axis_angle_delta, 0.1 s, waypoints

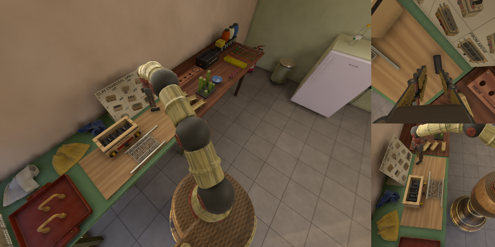R 787 -181 127, 0 -2 -100, 83 -55 1, 34. Base. Camera 37 141 953, 43 -38 -82, -66 -76 0

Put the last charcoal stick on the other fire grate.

position: 0.7 -1.6 -1.2; rotation: -0.44 -0.22 -0.87 1.6
base: 0.0 0.0 0.0
